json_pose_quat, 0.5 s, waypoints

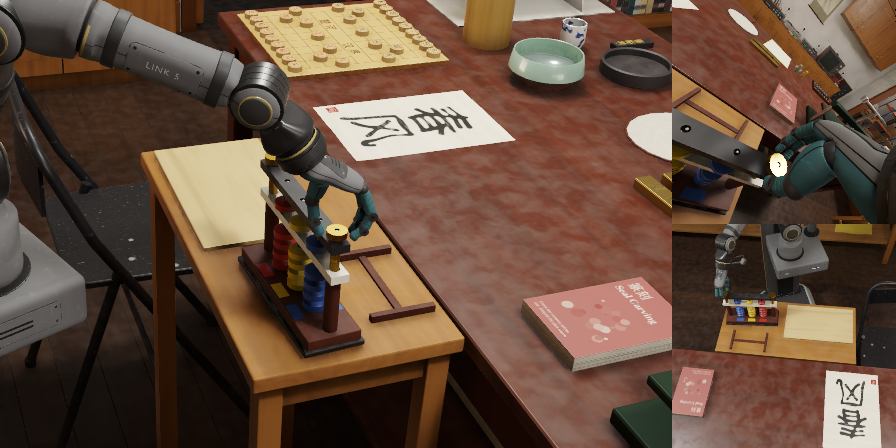R 377 -378 187, -2 0 -100, 80 -60 -2, 31, tips 13 18 104, 20 61 105, 6 62 105. Base. Camera -472 -1236 944, 60 60 -53, 74 -67 6
{"arm": {"position": [0.377, -0.378, 0.187], "rotation": [0.005, -0.895, -0.445, 0.008], "gripper": 0.031, "thumb": [0.013, 0.018, 0.104], "index": [0.020, 0.061, 0.105], "middle": [0.006, 0.062, 0.105]}, "base": [0.000, 0.000, 0.000]}

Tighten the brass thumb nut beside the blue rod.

{"arm": {"position": [0.377, -0.379, 0.186], "rotation": [-0.003, -0.524, -0.852, -0.002], "gripper": 0.032, "thumb": [0.013, 0.017, 0.104], "index": [0.020, 0.062, 0.105]}}
